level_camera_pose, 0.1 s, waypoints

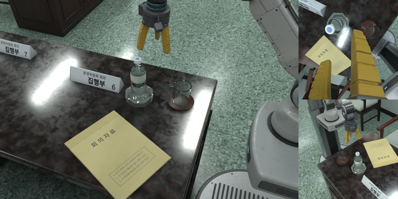R 19 540 806, -3 100 2, 95 2 32, 81. Camera 844, 0 71 71, 100 0 0
R505635452497600502595502532081

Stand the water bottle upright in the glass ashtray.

done
